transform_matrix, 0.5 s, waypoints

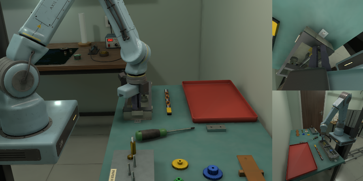R 423 113 53, -2 0 -100, -63 -78 1, 8. Base. Camera 481 -853 498, -6 93 -37, 100 4 -5
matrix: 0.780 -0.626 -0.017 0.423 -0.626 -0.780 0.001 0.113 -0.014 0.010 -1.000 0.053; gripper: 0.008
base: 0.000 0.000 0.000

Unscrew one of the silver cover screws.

matrix: 0.865 0.502 0.000 0.424 0.502 -0.865 -0.004 0.111 -0.002 0.003 -1.000 0.053; gripper: 0.000
